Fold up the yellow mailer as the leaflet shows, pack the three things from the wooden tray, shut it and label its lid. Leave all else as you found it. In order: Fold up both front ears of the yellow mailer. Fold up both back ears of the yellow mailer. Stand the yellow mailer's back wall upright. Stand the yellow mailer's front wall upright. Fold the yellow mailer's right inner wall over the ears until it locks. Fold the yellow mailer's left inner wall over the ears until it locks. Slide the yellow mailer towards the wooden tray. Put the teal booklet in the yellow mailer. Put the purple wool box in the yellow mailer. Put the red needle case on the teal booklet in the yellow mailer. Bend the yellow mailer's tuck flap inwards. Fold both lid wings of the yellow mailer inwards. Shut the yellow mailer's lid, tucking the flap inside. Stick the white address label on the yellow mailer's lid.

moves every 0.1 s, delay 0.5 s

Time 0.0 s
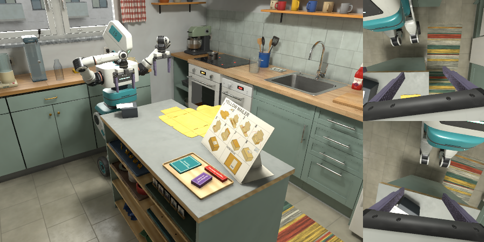C525 R393662752500600500576500565128e323606725 L460644801500600500576500565128e464594874

hold
R500498500 L500498500
R500494500e500494500 L500494500e500494500
R500489500e500488500 L500489500e500488500
R500484500e500483500 L500484500e500483500
R500479500e500480500 L500479500e500480500
R500474500e500477501 L500474500e499478499
R500474500e500478501 L500475500e499478499
R500478500e500480500 L500478500e500479500
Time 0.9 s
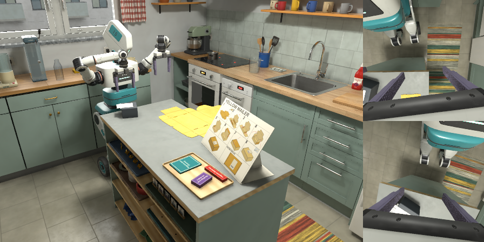C525 R393659752500600500576500565128e323603726 L460641801500600500576500565128e464592874

R500480500e500480500 L500480500e500479500
R500480500e500480500 L500480500e500480500
R500481500e500480500 L500481500e500480500
R500481500e500480500 L500480500e500480500
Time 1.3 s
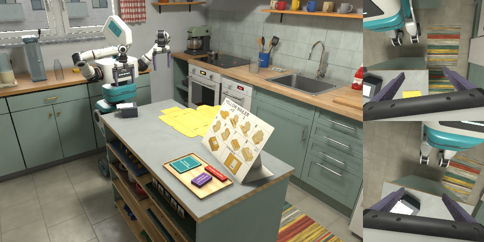C525 R393648752500600500576500565128e323594726 L460630801500600500576500565128e463583873

R500481500e500480500 L500481500e501480500
R500480500e500480500 L500480500e501480500
R500480500e500480500 L500480500e500480500
R500480500e500480500 L500480500e500480500
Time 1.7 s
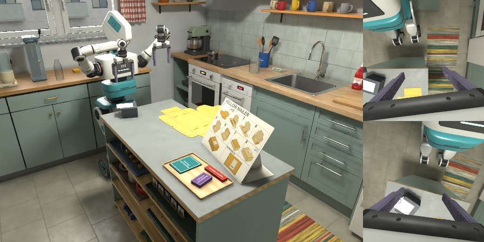C525 R393640752500600500576500565128e323585726 L460622801500600500576500565128e463574873

R500481500e500480500 L500481500e500480500
R500480500e500480500 L500480500e500480500
R500480500e500480500 L500480500e500480500
R500480500e500480500 L500480500e500480500
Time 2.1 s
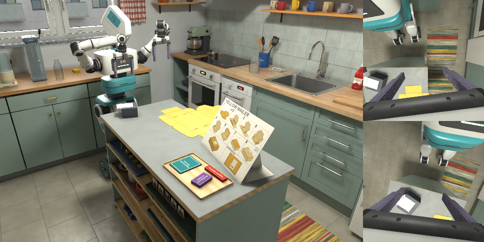C525 R393631752500600500576500565128e323576726 L461613801500600500576500565128e463565873

R500481500e500480500 L500481500e500480500
R500484500e500481499 L500483500e501481501
R500488500e500484499 L500488500e501483501
R500494500e500491499 Le501491501
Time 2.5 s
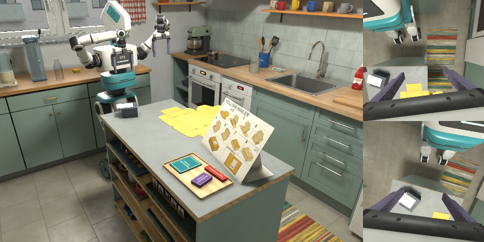C525 R393622752500600500576500565128e323567726 L460604801500600500576500565128e463556873

hold
hold
hold
hold
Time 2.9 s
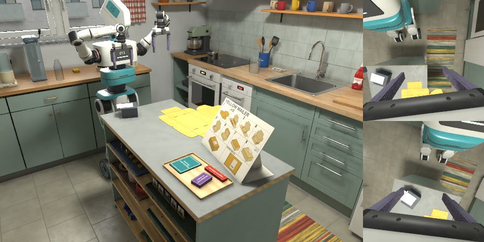C525 R393615752500600500576500565128e323559726 L460597801500600500576500565128e464548874

L500499500
hold
L501500498499499500500
L503502495498498499500
L505504493496497499500
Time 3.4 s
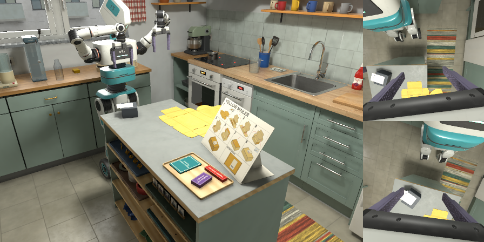C525 R393615752500600500576500565128e323559725 L460597801500600500576500565128e464547874

L507506490495497499500
L509506487493496499500
L510507484492494499500
L511508482491493499500
L513508480489493498500
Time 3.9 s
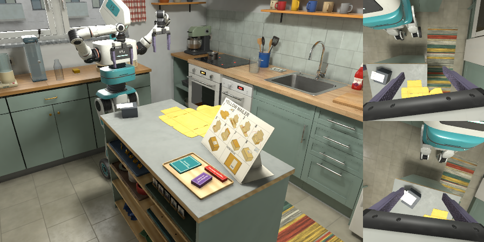C525 R393615752500600500576500565128e323559725 L462598799501600497574502567128e464548874

L515507477487493498500
L516507475486492499500e505507508
L516506473484492499500e505507509
L516504472483492499500e506510510
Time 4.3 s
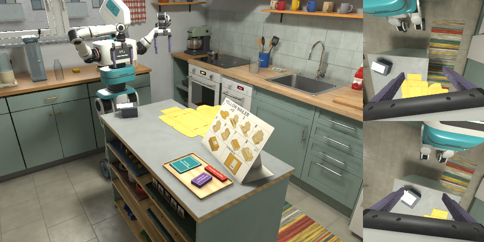C525 R393615752500600500576500565128e323559726 L466601792503599486568508572128e466550875

L516502471482492500500e507512510
L516500471481493501500e507512510
L514498470479493502500
L511495471478494502500
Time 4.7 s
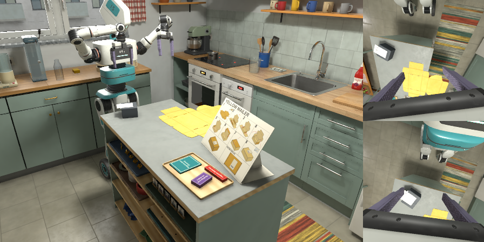C525 R393615752500600500576500565128e323559725 L473604781508594466560523577128e469553878

L508492472477495503500
L505488474476497504500e506515513
L501483476475499504500
L497475478474502502500
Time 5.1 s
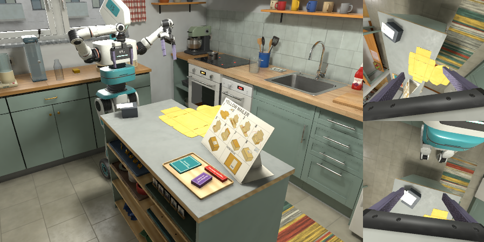C525 R393615752500600500576500565128e323559726 L479604768512581442550545574128e472559882

L493467480474506496500
L490459483475510485500e502508508
L485456487479513476500e500502504
L479456490482514469500e499499501
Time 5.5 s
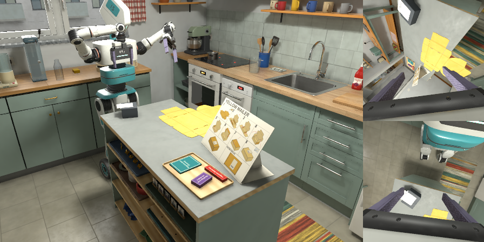C525 R393615752500600500576500565128e323559725 L482599757511557418544571555128e475565887

L474458493484514465500e499498499
L468463496486514464500e499497499
L463469500487515463500
L458478503488516463500
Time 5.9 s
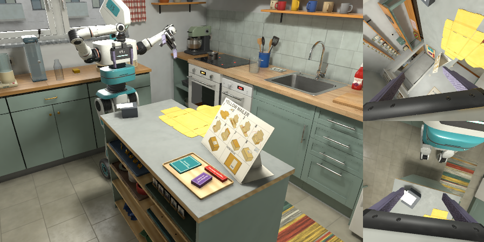C525 R393615752500600500576500565128e323559725 L477583749505523403564574521128e476569890

L455488506490517463500e499497499
L454498509491518462500e498496498
L454507512493518462500e498497498
L457515514495518463500e499497498
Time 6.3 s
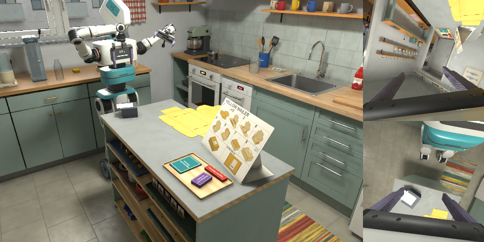C525 R393615752500600500576500565128e323559725 L463567748489502401594531490128e475567890

L463524515496518463500e499496498
L470531516497517463500e498496498
L478537518499516463500e498496499
L486540518501515464500e498495499
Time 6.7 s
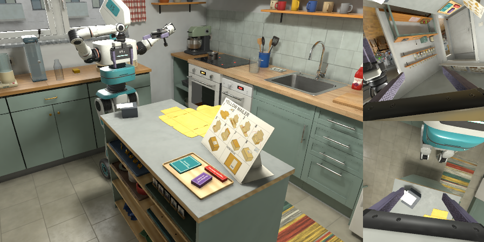C525 R393615752500600500576500565128e323559726 L444565751464502407590473465128e475566889

L495543518502514465500e498496498
L504543517503513465500e498496498
L513541516504512466500e497495498
L520538516505511467500e497495498
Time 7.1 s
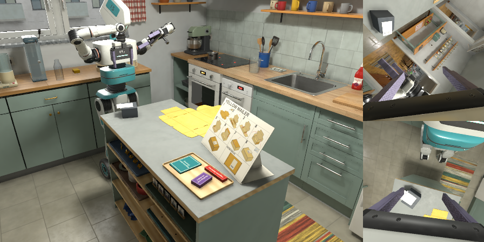C525 R393615752500600500576500565128e323559726 L430578759448524418550431448128e474564889

L526535515505509468500e498496498
L531530513505507469500e498495499
L535525512505506470500e497495498
L537520512506505472500e497496498
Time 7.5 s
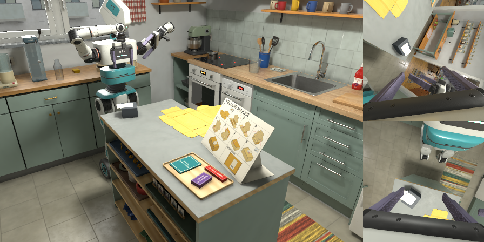C525 R393615752500600500576500565128e323559725 L431596766453553430498420441128e473563888

L538514511506504474500e498496498
L539509509505503475500e498496498
L538505509505502476500e498496499
L536502508504501478500e498496499
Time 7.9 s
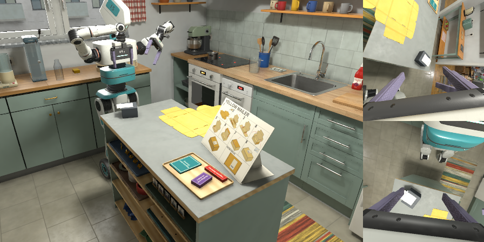C525 R393615752500600500576500565128e323559726 L444610772475575439455435438128e473562888

L533498507504500481500e498497499
L530496507504499483500e498497499
L527494506503499484500e498498499
L524493505502500486500e499498499
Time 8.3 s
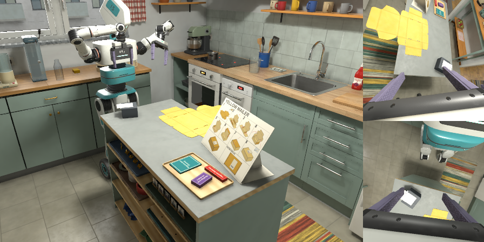C525 R393615752500600500576500565128e323559726 L461614777503584446432462437128e472560887

L520494504502500489500e499498499
L517494503502499491500e499498499
L513495503502499492500
L509496502501500494500
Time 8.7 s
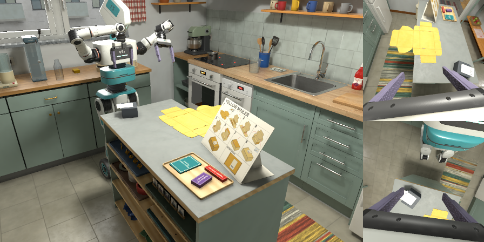C525 R393615752500600500576500565128e323559726 L474613779525583450425484436128e471559887

L505498501500500497500
L503499501
hold
hold
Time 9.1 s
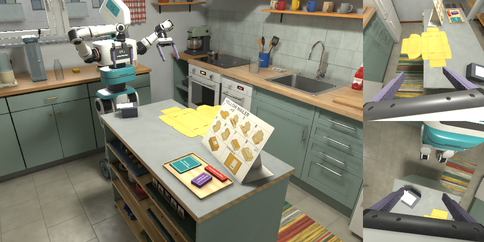C525 R393615752500600500576500565128e323559726 L482610781537580453424498435128e471559887

hold
B500500503
B500500511
B500500521
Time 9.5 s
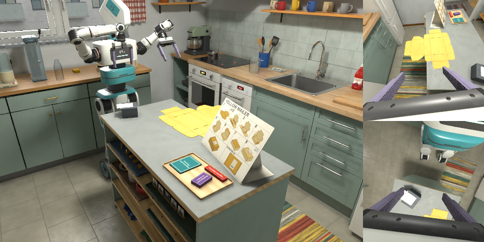C525 R393615752500600500576500565128e323559726 L484609781540579453424500435128e471559887

B501500532
L500500501 B501500541
R501500500 B501500550
L500500501 B501500557
B501500564
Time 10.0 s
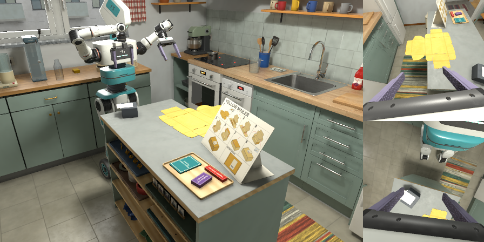C525 R395615753500600500574500567128e327559725 L485609785541579454426500433128e469559891

L501500501 B502500570
R500500501 L501500501501499500500 B502500574
B502500577
B501500579
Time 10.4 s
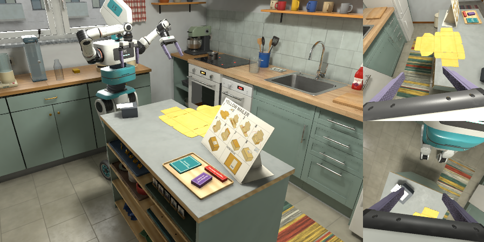C525 R408615759500600500563500577128e344559721 L492609804547579461436499423128e460559906

R500500500 B501500580
B501500579
B502500577
B502500574
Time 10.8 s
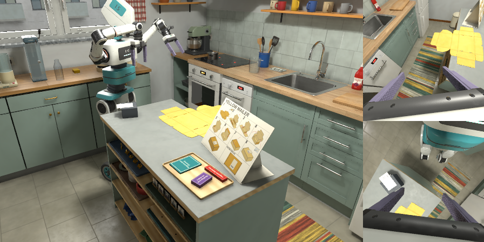C525 R425615772500600500545500590128e371559721 L496609835555579473456500410128e443559927

B502500569
B501501563
B501501556
B501500549
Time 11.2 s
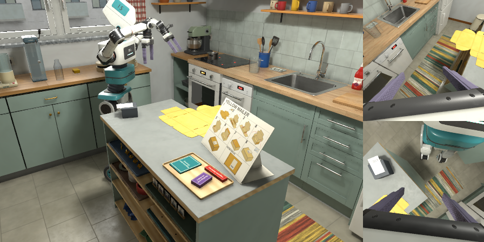C525 R439615790500600500522500598128e399559727 L493609868560579487478500402128e420559944

L500500499 B501499540
B500500530
R500500499 B500500520
L500500499 B500500511
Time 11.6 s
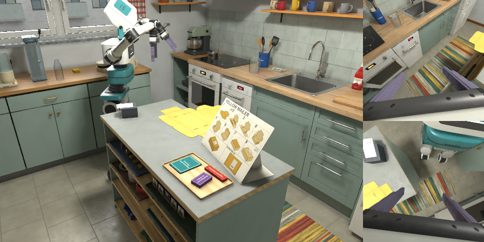C525 R447615806500600500503500600128e420559737 L485609894561579499498500400128e398559954

R500500499 B503500505
L501500499500501500500 B511500506
B522500513
R502501501 L502502501500500500500 B533501520
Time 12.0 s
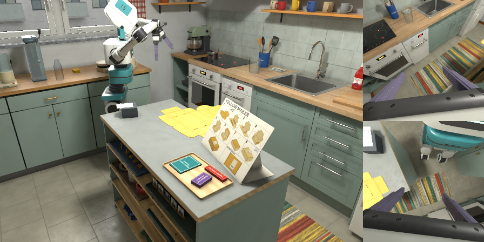C525 R450615815500600500493500600128e429559743 L479609906561579505508500400128e387559957

L502502501 B543501526
B551501531
B558502535
B562502537
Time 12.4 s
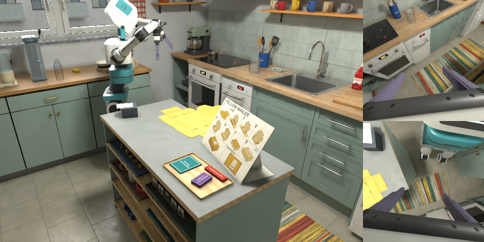C525 R454614817500600500490500600128e436559745 L482609908561579506509500400128e388559959

R501500502 B565502539
B566503541
B566503540
B563502538
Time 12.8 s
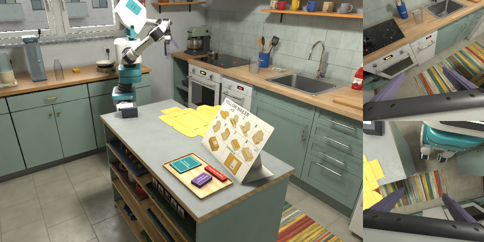C525 R477615828500600500481500598128e465559755 L496609922561579512518500402128e398559963

B559502536
B553502533
B545501528
B536501522
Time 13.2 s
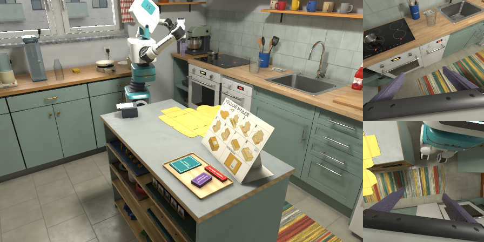C525 R506615847500600500470500595128e503559773 L513609942559579519530500405128e411559971

B526501516
R499500498 L499499499 B515500509
hold
hold
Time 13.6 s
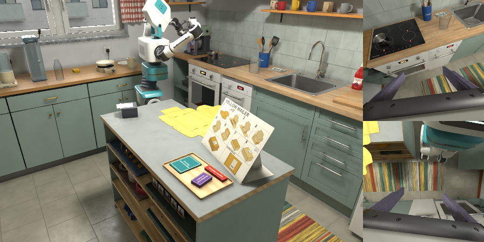C525 R528615865500600500460500592128e532559791 L526610960556579524540500408128e421559979

hold
hold
hold
hold
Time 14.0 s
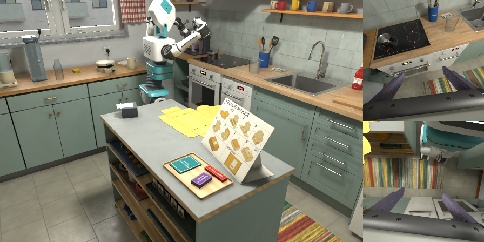C525 R534615871500600500457500590128e541559797 L529610966556579526543500410128e424559981

hold
B501500499
B504500496
B509500490
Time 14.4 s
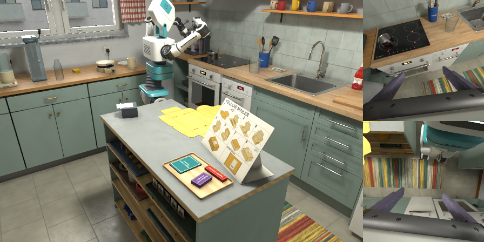C525 R534615871500600500457500590128e541559797 L529609966556579526543500410128e424559981

B515500482
B521499475
L502501500 B527499469
B533499463
B538499456
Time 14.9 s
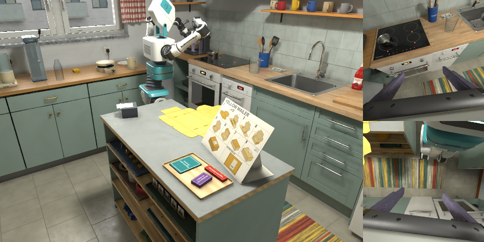C525 R535615870500600500458500591128e541559796 L531609966556579526542500409128e427559982

L501500500 B543498451
R501500499 L501500499 B547498446
B551497441
B555497435
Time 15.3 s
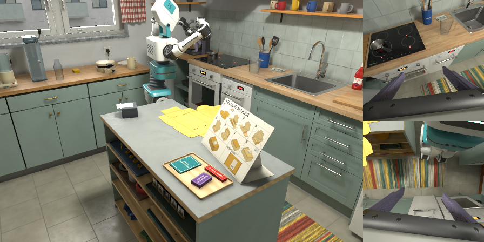C525 R545615866500600500466500594128e546559791 L548609962558579521534500406128e449559987

R500501499 B560496431
L501500499 B563496428
B565495425
B567495422
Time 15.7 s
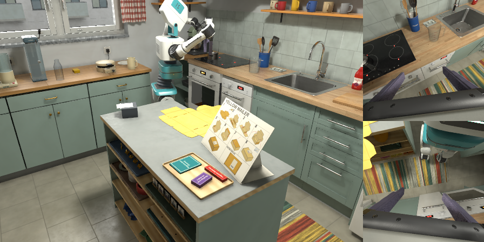C525 R563615857500600500480500598128e552559782 L581609951560579512519500402128e489558991

B570495419
B571495417
B572494416
B573494416
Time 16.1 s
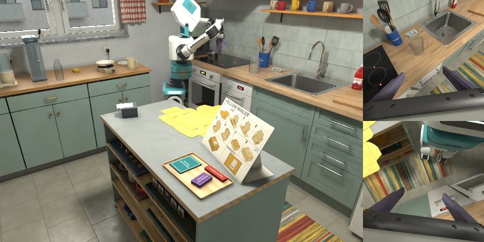C525 R585615840500600500502500600128e559559769 L623609928561579499498500400128e543558986

B573494416
R500500499 L500500499 B572495417
B571495418
B570495419
